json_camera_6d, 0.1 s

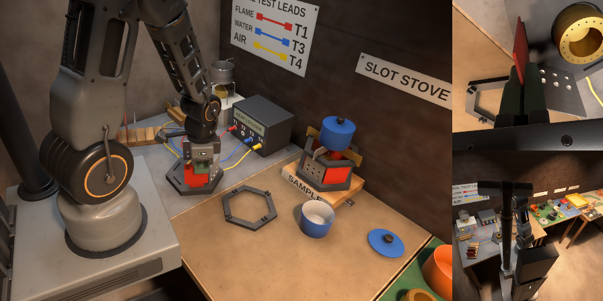R -66 46 805, -5 79 61, -13 -61 78, 1. Base. Camera 1485, 4 -79 -62
{"arm": {"position": [-0.066, 0.046, 0.805], "rotation": [-0.990, 0.045, -0.136, -0.135, -0.610, 0.781], "gripper": 0.001}, "base": [0.000, 0.000, 0.000]}

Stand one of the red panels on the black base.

{"arm": {"position": [-0.067, 0.051, 0.808], "rotation": [-0.990, 0.045, -0.135, -0.135, -0.610, 0.781], "gripper": 0.000}, "base": [0.000, 0.000, 0.000]}
